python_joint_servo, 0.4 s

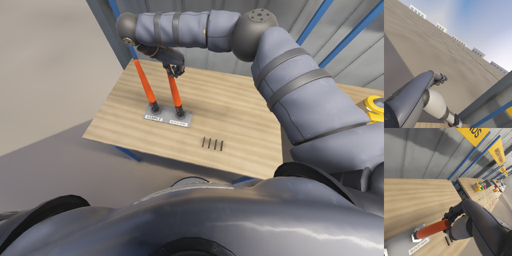R joints 92 -4 -98 65 73 -113 141, 568 0 339, 0 0 -100, 25 -97 0, 0, tips 15 38 125, 24 55 126, 6 50 125, -10 40 66, -21 39 59. L joints -8 66 53 143 41 -92 120, 422 457 610, 93 -15 -34, -17 -98 -3, 96, tips 15 12 123, 21 -106 124, 4 -106 125, -13 -107 122, -28 -104 102. Torso joints 855. Base. Head -8 64. Camera 111 -7 745, 44 -6 -90, -14 -99 0
right.servo_j([1.614, -0.066, -1.712, 1.141, 1.277, -1.979, 2.453])
right.gripper.move(0.000)
right.move_thumb(0.015, 0.038, 0.125)
right.move_index(0.024, 0.055, 0.126)
right.move_middle(0.006, 0.050, 0.125)
right.move_ring(-0.010, 0.040, 0.066)
right.move_little(-0.021, 0.039, 0.059)
left.servo_j([-0.146, 1.156, 0.933, 2.496, 0.722, -1.613, 2.099])
left.gripper.move(0.096)
left.move_thumb(0.015, 0.012, 0.123)
left.move_index(0.021, -0.106, 0.124)
left.move_middle(0.004, -0.106, 0.125)
left.move_ring(-0.013, -0.107, 0.122)
left.move_little(-0.028, -0.104, 0.102)
torso.move(0.855)
base.move(0.000, 0.000, 0.000)
head.move(-0.140, 1.111)

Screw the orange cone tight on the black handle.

right.servo_j([1.602, -0.091, -1.697, 1.081, 1.290, -2.010, 2.493])
right.gripper.move(0.041)
right.move_thumb(0.015, 0.015, 0.123)
right.move_index(0.024, 0.070, 0.126)
right.move_middle(0.006, 0.071, 0.125)
left.servo_j([-0.146, 1.153, 0.935, 2.494, 0.723, -1.610, 2.095])
